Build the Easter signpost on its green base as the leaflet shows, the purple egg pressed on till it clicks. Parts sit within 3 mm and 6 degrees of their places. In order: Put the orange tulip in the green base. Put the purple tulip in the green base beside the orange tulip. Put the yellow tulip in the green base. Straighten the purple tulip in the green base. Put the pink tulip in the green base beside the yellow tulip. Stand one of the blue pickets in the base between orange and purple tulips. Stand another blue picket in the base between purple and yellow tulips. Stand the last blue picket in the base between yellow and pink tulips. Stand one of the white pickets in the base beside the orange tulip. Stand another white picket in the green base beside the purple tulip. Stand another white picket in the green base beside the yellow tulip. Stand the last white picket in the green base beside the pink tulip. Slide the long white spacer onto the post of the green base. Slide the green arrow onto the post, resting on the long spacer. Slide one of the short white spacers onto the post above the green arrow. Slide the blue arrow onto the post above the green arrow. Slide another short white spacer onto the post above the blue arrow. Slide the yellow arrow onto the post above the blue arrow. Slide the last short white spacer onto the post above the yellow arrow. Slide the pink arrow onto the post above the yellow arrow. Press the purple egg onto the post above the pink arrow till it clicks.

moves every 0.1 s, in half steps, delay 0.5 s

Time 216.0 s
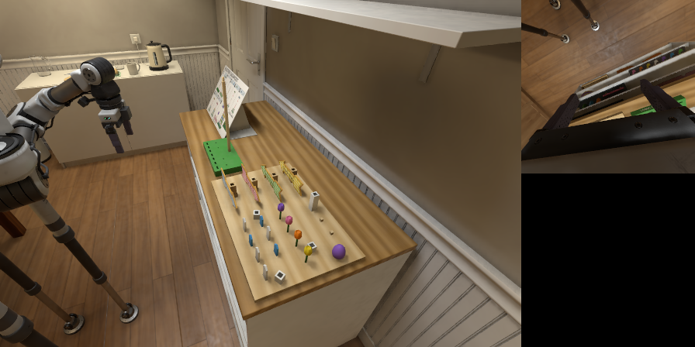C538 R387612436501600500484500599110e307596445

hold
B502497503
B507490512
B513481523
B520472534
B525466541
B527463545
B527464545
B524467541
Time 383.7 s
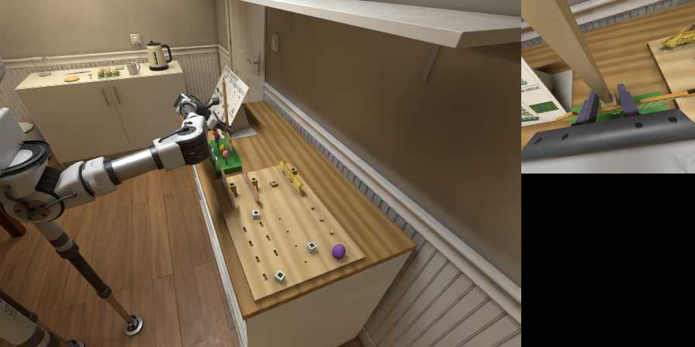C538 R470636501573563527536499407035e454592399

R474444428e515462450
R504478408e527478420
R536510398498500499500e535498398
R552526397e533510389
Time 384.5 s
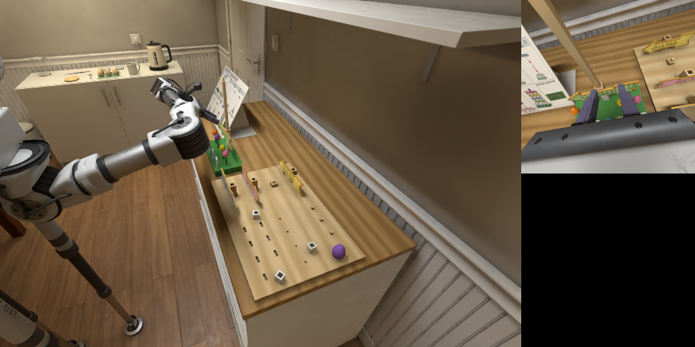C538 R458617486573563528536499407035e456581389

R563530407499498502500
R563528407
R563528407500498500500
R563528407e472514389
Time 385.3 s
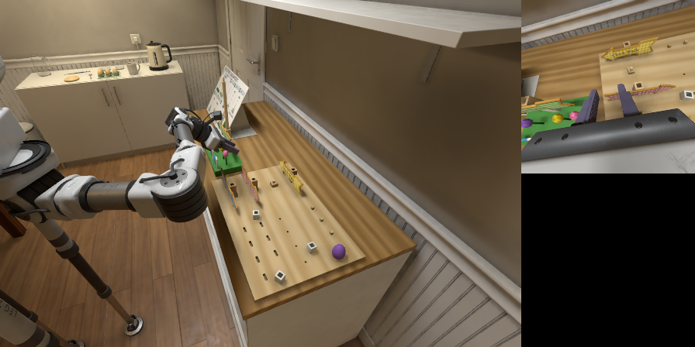C538 R481628447572564529538499407035e461588342

R563530407
R565528408501498498500
R565528408
R566528406
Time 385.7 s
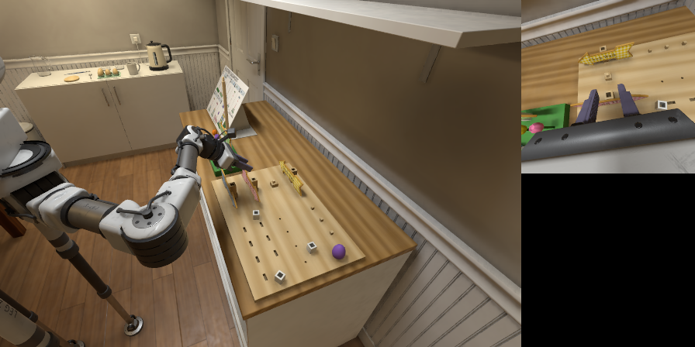C538 R494634428571564529539499408035e454591320

R563528407
R565528408500498500500
R565528408
R566528406
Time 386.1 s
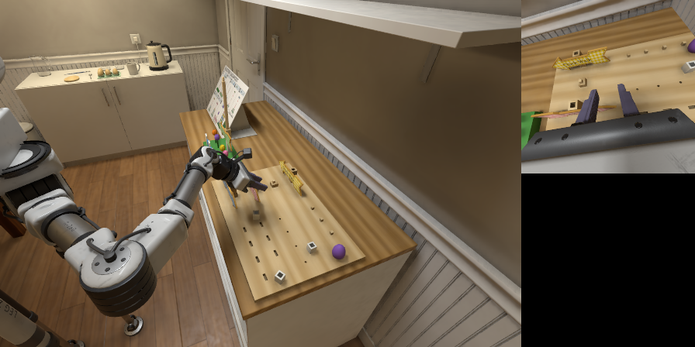C538 R506640409571564530540499408035e445596304

R562528409
R559528412500498500500
R550524426
R540518444
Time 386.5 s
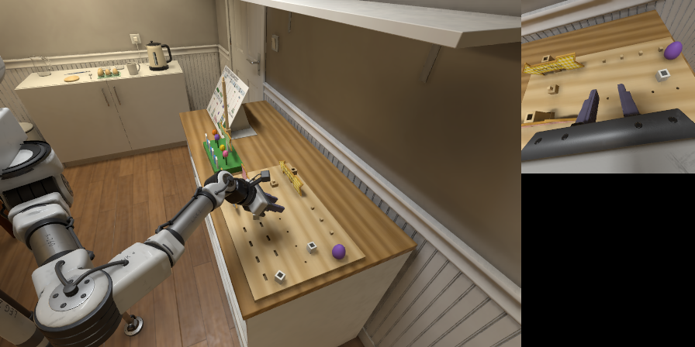C538 R519646390571564531541499409035e435598293

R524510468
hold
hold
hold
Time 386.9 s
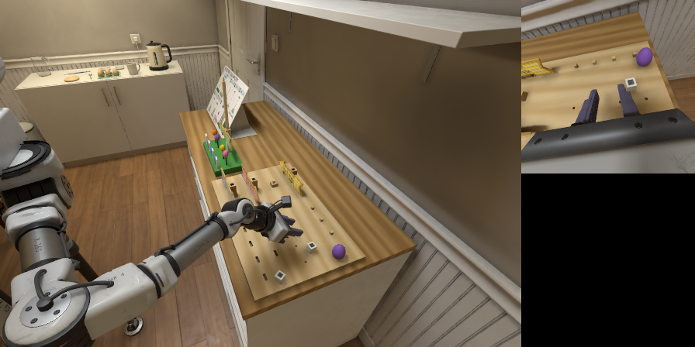C538 R531652372570564531542499409035e430597288

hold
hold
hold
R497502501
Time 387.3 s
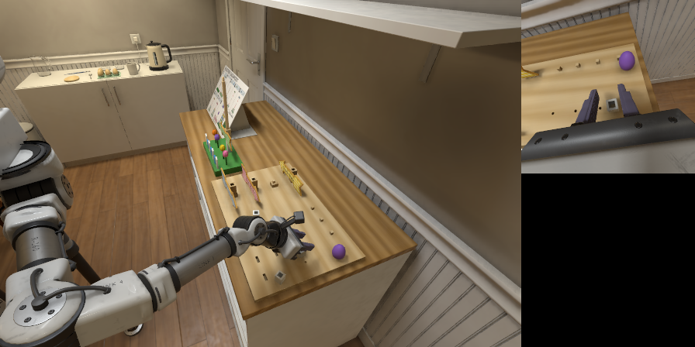C538 R537654364570564532542499409035e429596288

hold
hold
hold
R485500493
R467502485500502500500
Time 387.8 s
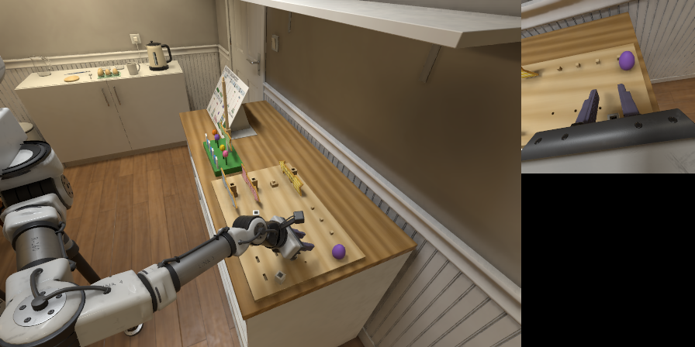C538 R537654364570564532542498409035e429596288

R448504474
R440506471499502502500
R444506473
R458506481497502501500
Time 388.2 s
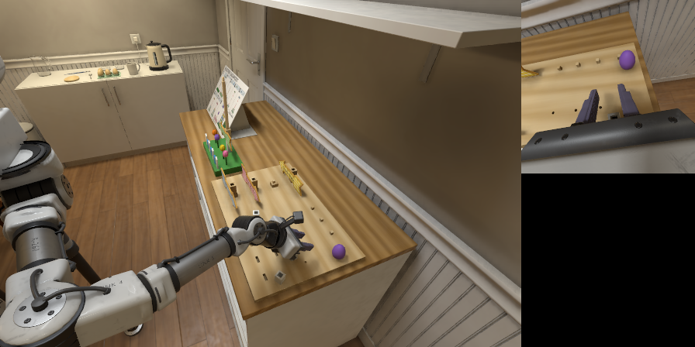C538 R536654364570564532542499409035e429596288

R476504490
hold
hold
hold
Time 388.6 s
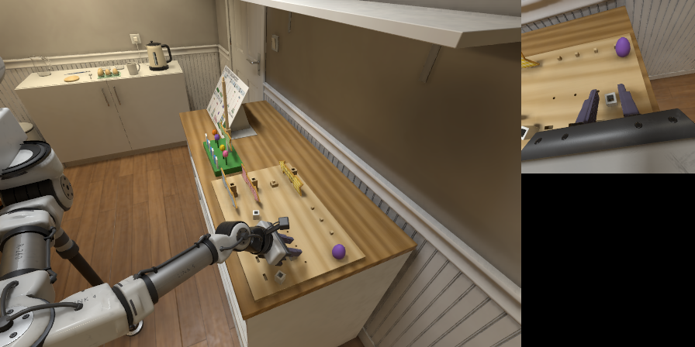C538 R526655359570564530541499409035e421597282

hold
R509514503500498500500
R518526508
R524536510502498501500
R524534510502498501500
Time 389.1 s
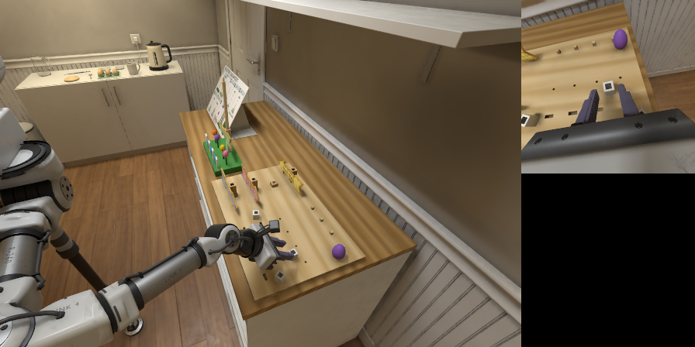C538 R522656357570565529540498408035e416597280

R522532510
R518526508
R511516506
hold
hold
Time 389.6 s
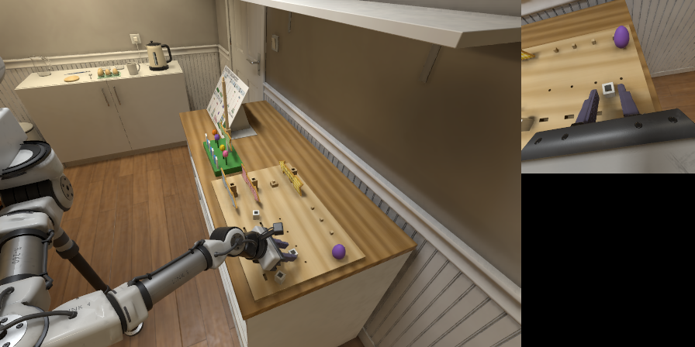C538 R524660358570565530541498409035e419599281

R500500500500500500465
R500500500
hold
hold
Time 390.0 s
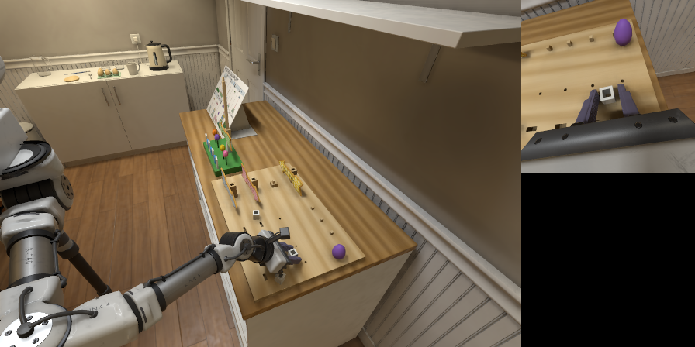C538 R528665360569565531542499409035e423603283

hold
hold
hold
hold
hold
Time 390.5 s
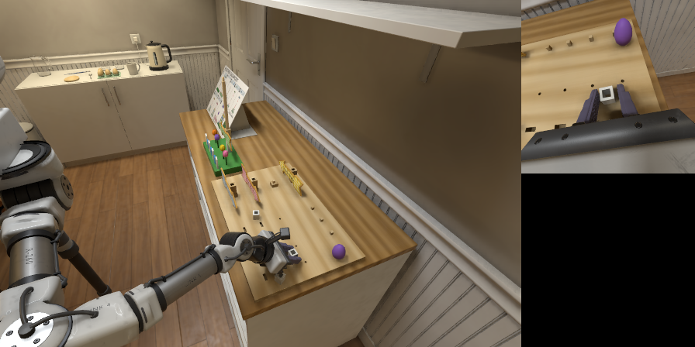C538 R528665360569565531542499409025e423603283

hold
R500498500
hold
hold
R501500498
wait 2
R500476500
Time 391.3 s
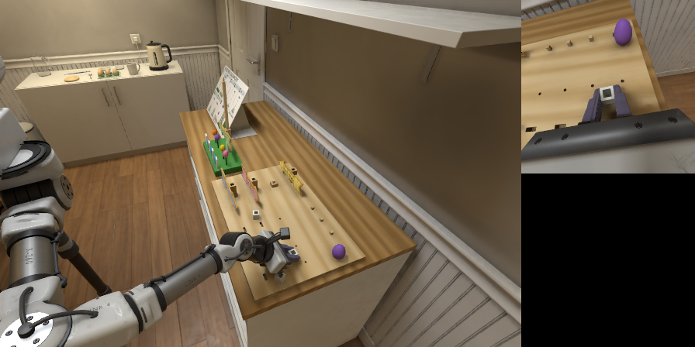C538 R528665360570565531542499409021e423603283

R499452504
R488432517
R476430534
R465424554
R459422566
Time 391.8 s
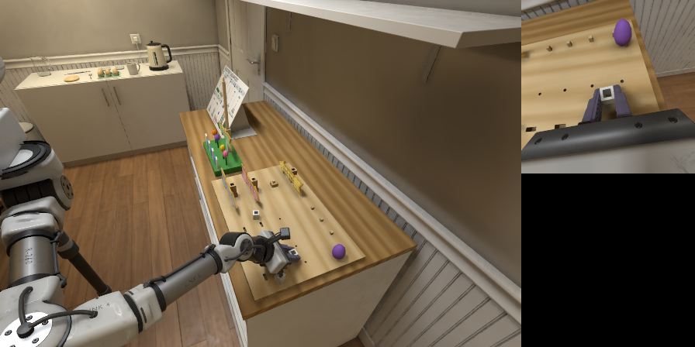C538 R528665360569565531542499409021e423603283

R452424573500502500500
R452426574
R451428576
R451428576
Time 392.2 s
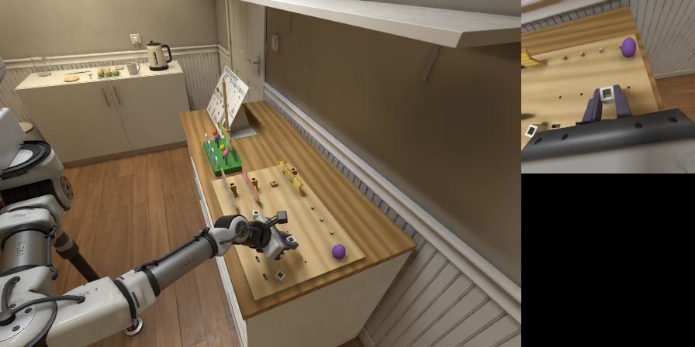C538 R525652364570565531542499409021e422595283

R449430576500502500500
R451428576
R451430576
R451430576
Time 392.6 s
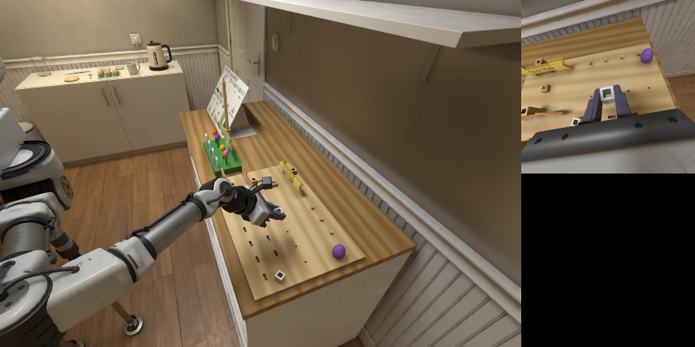C538 R516636379570564530541499409021e425587286

R449430576e538478549
R451428576500502500500e543482555
R451430576500502500500e548490563
R453430577e547486569
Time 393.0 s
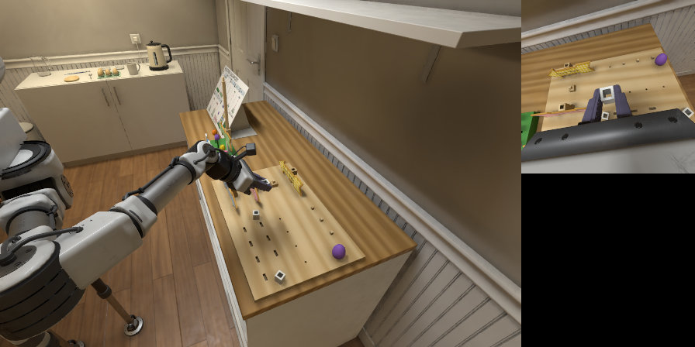C538 R507622394571564530540499408021e430578292

R451430576e550494578
R453430577501502498500e546488583
R452432579e546492594
R453434581e540488600
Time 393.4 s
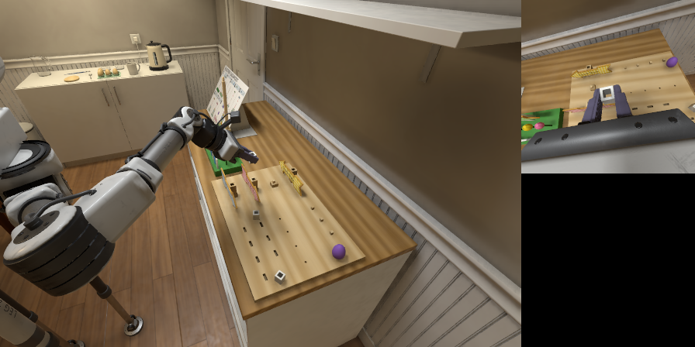C538 R497608410571564529539499408021e437571302

R456438586e539492610
R458442592500502500500e530488616
R459450596e517476618
R460454598e502464613
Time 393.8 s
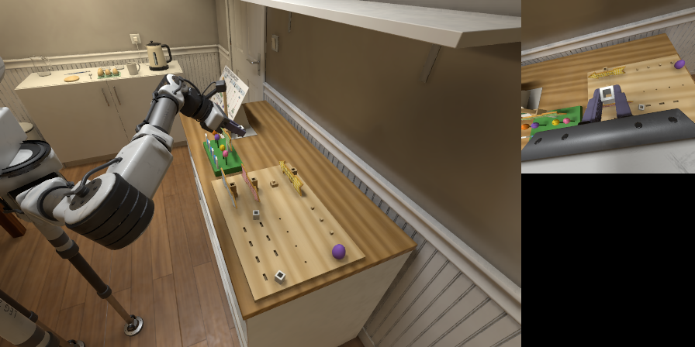C538 R487593425572563528538499407021e447569317

R464460602e491458607
R469468605501500498500e494482618
R474478607e495502621
R477486604e489506613
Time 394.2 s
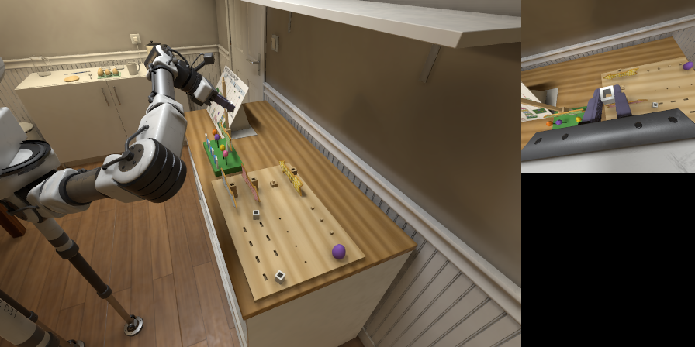C538 R479581443572564528537499407021e455567338

R484492583
R488496559
R496498530
R498500512500500500500
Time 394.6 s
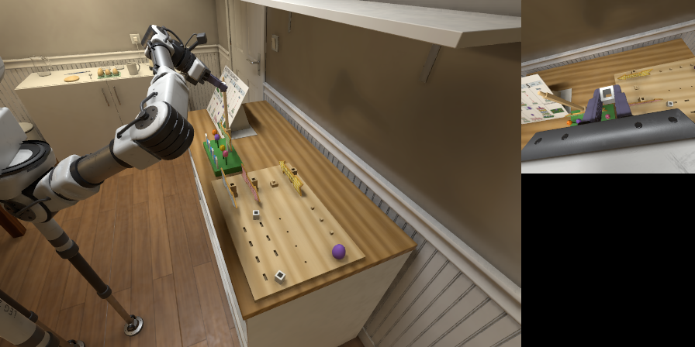C538 R472573464573563527536499407021e454560361

hold
hold
hold
R501500522
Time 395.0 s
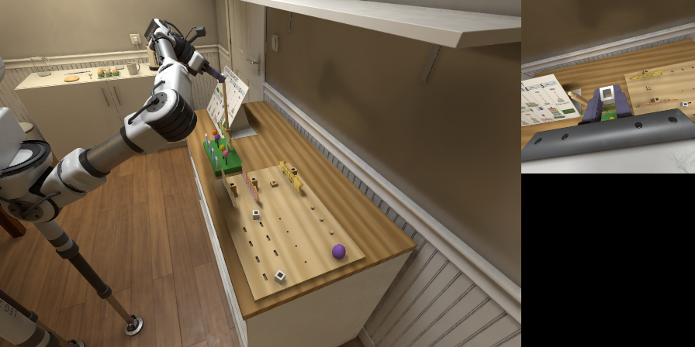C538 R469572479573563527536499407021e452561379

R499500546
R497502571
R496504579
R497508577
R497512564
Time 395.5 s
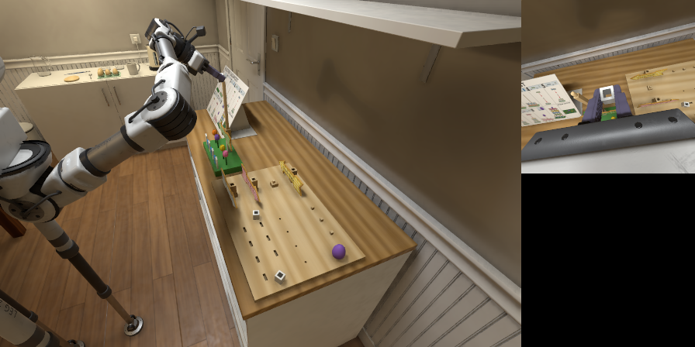C538 R469572480573563527536499407021e452561381

R499522540e487506533
R501530517
R499536502
R501542498
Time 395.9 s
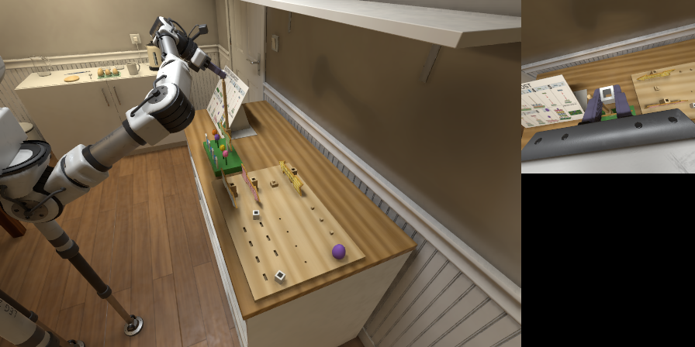C538 R469572492573563527536498407021e448562392

R500558500
R503584499
R503596499499502502500e518540496
R503602499e518542496
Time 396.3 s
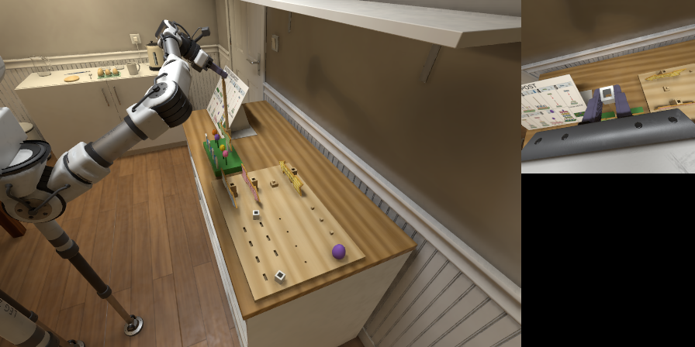C538 R468576501573563527536498407021e445563399

R503606499e518546498
R501610498e517550499
R501608498e515550499
R501606498e512548502
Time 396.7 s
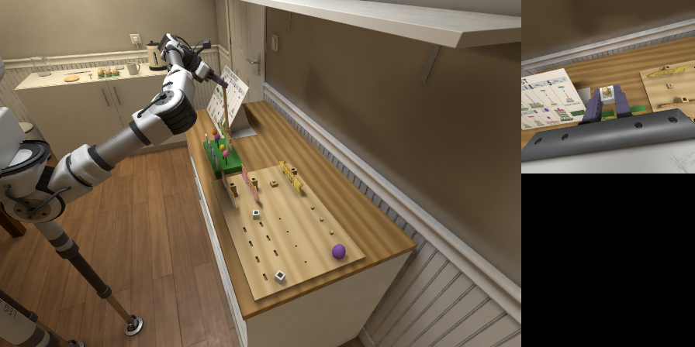C538 R468587501573563528536499407021e448569399

R503592499
R501576498
R501554498
R501536498
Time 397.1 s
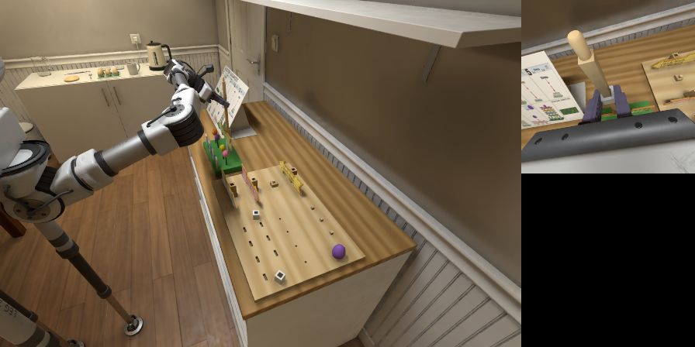C538 R468607501573563527536499407021e451577398

R503518499
hold
hold
R503502499499500502512
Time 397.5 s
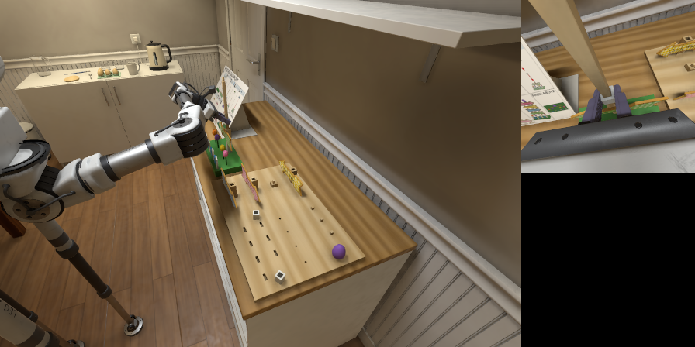C538 R468626501573563527536499407021e453586398

hold
hold
hold
hold
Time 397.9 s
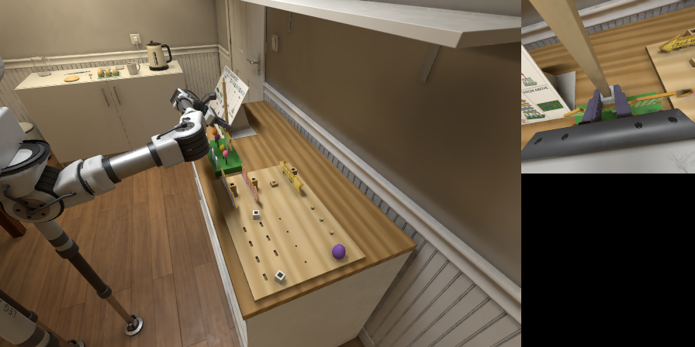C538 R468631501573563528536499407021e454589399

R500498500500500500500
R496494499
R487478496
R474460489
R462442481
R457438471
